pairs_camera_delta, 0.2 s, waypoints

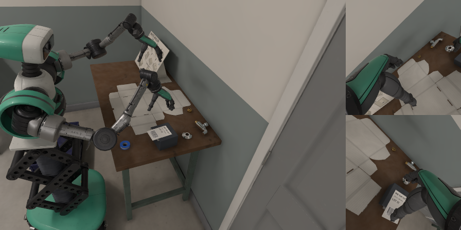R -70 -39 1146, -22 81 54, 83 -13 53, 96, tips 15 -12 123, 21 106 124, 4 106 125, -13 107 122, -28 104 102. L -128 -307 1215, -10 80 60, -96 8 -26, 96, tips 15 12 123, 21 -106 124, 4 -106 125, -13 -107 122, -28 -104 102. Base. Camera 1771, 8 -78 -63

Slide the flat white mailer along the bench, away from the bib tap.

R: position x=+0 y=+0 z=+0 | L: position x=-3 y=+12 z=+39 rotation rx=-3.2 ry=+0.3 rz=+1.6 | base forward=+0 left=+0 turn_left=+0.0
